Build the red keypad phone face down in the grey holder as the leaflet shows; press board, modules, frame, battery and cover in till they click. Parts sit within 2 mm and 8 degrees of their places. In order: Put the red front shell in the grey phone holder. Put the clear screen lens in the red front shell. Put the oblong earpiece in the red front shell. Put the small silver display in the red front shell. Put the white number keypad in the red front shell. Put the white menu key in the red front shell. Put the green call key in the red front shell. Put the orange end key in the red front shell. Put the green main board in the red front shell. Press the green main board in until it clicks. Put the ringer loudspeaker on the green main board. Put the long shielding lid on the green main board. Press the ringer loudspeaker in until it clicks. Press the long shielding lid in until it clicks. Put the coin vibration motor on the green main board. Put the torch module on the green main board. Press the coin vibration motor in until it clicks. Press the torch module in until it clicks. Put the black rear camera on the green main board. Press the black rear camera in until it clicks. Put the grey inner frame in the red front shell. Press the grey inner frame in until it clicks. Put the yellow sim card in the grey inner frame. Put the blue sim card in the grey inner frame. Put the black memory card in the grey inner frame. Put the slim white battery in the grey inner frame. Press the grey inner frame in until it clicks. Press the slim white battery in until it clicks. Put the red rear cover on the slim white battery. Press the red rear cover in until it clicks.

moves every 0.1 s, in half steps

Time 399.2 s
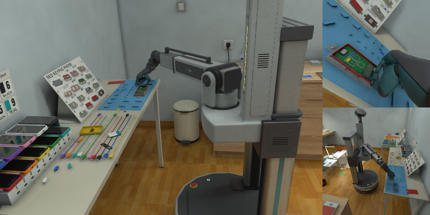C524 R459653682500600500402500518000t518537604i519556603m507533573r492529567l483530558e499603659

Rt500496500i499505501m500500504r500500503l500500503
Ri499506501m500501507l500501509
Rm500502506r499502509l500501506
Rm500502506r499502507
Rm500503505r499502506l500501502
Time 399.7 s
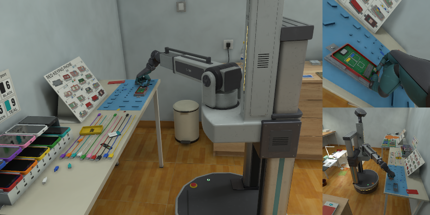C524 R459653682500600500402500517000t518533604i518562604m507534580r492530574l482531564e499603659

Rt499501500m500501503r500501504l500501506
Rm499501503
hold
R498498500m500501502
R501484506m500501502
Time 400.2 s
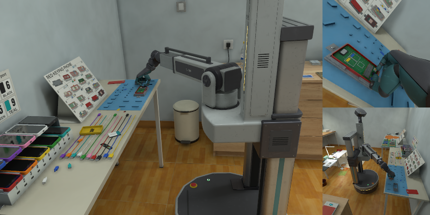C524 R458653682500600500402500517000t517534604i518562604m506536584r492531578l482532570e499603659

R502470512
R505470517
R506482521m500500501
R503490516m500500501
hold
